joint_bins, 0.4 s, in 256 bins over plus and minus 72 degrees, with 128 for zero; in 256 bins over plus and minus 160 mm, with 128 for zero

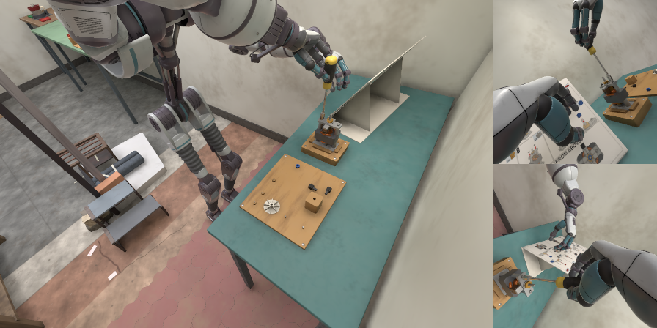R joints 138 19 -119 131 29 -36 38, 533 183 1133, 69 14 -71, -19 98 1, 21, tips 22 37 153, 34 78 155, 10 79 155. L joints -13 38 30 126 94 -40 -48, 498 394 957, 53 -31 -79, -67 41 -61, 40, tips 21 -28 153, 30 -88 154, 6 -89 154. Torso joints 508. Base. Camera 802 -479 1524, -48 45 -76, 78 62 -12

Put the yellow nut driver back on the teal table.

131 128 129 128 131 130 127 15 128 128 128 128 128 128 128 128 128 128 128 128 128 128 128 128 86 128 128 128 128 128 128 128 128 128 128 128 128 128
